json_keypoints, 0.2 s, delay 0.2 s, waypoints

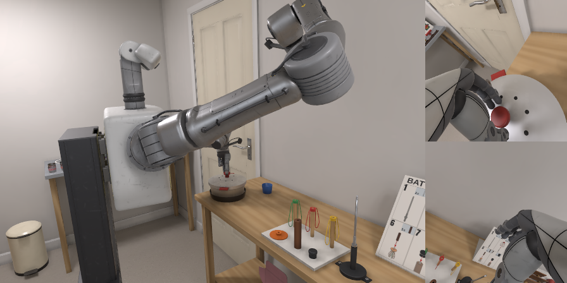R 569 -178 571, 0 0 -100, 100 0 0, 104, tips 9 -10 133, 25 112 135, 7 113 135, -11 113 131. L 535 460 137, -6 -22 -97, -28 -93 23, 43, tips 14 -21 134, 25 -81 136, 7 -80 136, -11 -43 71. Base. Camera -21 -924 643, 32 92 -22, 94 -34 -5
{"right": {"points": [569.4, -177.8, 690.6, 507.2, -178.0, 570.7, 630.9, -177.9, 570.4], "thumb": [8.8, -10.0, 133.1], "index": [24.9, 112.3, 134.9], "middle": [6.5, 112.7, 135.3], "ring": [-11.4, 113.1, 131.3]}, "left": {"points": [542.5, 486.1, 253.9, 526.2, 430.5, 144.2, 543.7, 489.2, 129.9], "thumb": [13.8, -21.2, 134.0], "index": [25.3, -80.5, 135.6], "middle": [7.4, -80.2, 135.6], "ring": [-11.0, -43.5, 71.2]}, "base": [0.0, 0.0, 0.000]}

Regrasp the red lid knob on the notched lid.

{"right": {"points": [569.6, -177.5, 690.4, 507.5, -177.6, 570.5, 631.2, -177.4, 570.3]}, "left": {"points": [545.0, 485.3, 251.9, 529.6, 435.3, 140.9, 544.0, 483.0, 129.2], "thumb": [14.8, -26.2, 134.0], "index": [25.4, -73.0, 135.6], "middle": [6.5, -72.8, 135.6], "ring": [-11.1, -43.4, 71.3]}, "base": [0.2, -0.4, 0.000]}
